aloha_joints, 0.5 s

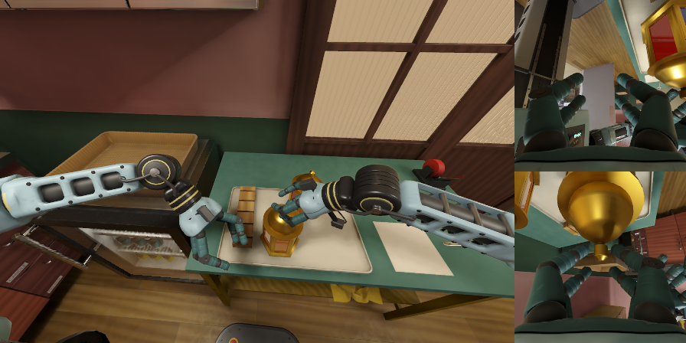R joints 68 60 -71 135 -104 53 99, 409 -40 1023, 30 64 -70, -90 43 0, 29, tips 19 -23 131, 19 22 131, -19 21 131, -19 -21 131. L joints 88 67 -91 132 -54 65 27, 282 81 1017, -35 -60 -72, 87 -50 -1, 45, tips 19 31 131, 19 -31 131, -19 -30 131, -19 31 131. Torso joints 704. Base. Camera 135 7 1408, 72 6 -70, 8 -100 0
[1.528, 1.168, -1.581, 2.310, -0.949, 1.141, 0.466, 0.40, 0.019, 0.031, 0.131, 0.019, -0.031, 0.131, -0.019, -0.030, 0.131, -0.019, 0.031, 0.131, 1.191, 1.052, -1.232, 2.354, -1.819, 0.922, 1.735, 0.26, 0.019, -0.023, 0.131, 0.019, 0.022, 0.131, -0.019, 0.021, 0.131, -0.019, -0.021, 0.131, 0.704, 0.000, 0.000, 0.000]

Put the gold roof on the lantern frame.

[1.529, 1.168, -1.581, 2.310, -0.949, 1.141, 0.467, 0.41, 0.019, 0.031, 0.131, 0.019, -0.031, 0.131, -0.019, -0.030, 0.131, -0.019, 0.031, 0.131, 1.261, 1.091, -1.146, 2.357, -1.659, 0.989, 1.695, 0.49, 0.019, -0.035, 0.131, 0.019, 0.036, 0.131, -0.019, 0.035, 0.132, -0.019, -0.035, 0.131, 0.704, 0.000, 0.000, 0.000]
